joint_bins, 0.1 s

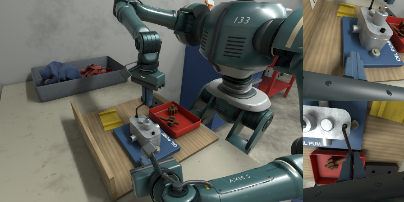R joints 105 22 -109 107 -79 75 63, 396 -51 113, -1 -3 -100, 31 -95 2, 4. L joints 52 34 -58 63 -56 78 -92, 510 113 42, -18 -88 -44, -98 21 -2, 0. Torso joints 355. Base. Camera 675 397 432, -47 -72 -51, -84 55 1

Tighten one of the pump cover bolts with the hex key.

128 125 128 126 129 128 144 1 128 128 128 128 128 128 128 1 128 128 128 128
